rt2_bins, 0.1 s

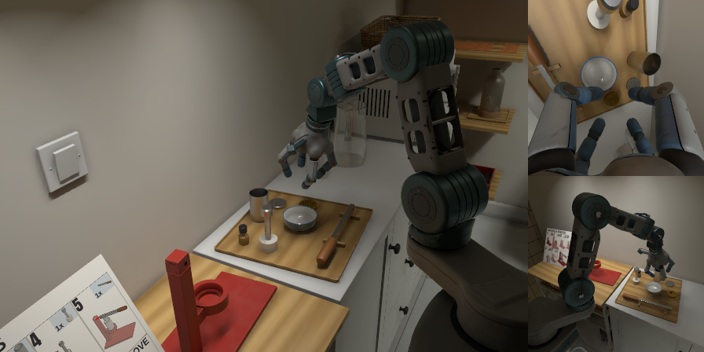R 607 -266 164, 32 -11 -94, 61 -74 29, 62, tips 0 -41 157, 40 0 157, 0 40 157, -40 0 157. Camera 20 692 740, 53 -71 -46, -81 -58 -4

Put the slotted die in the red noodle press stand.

0 131 119 121 130 138 135 157 128 128 128 128 128 128 128 128 128 128 128 128
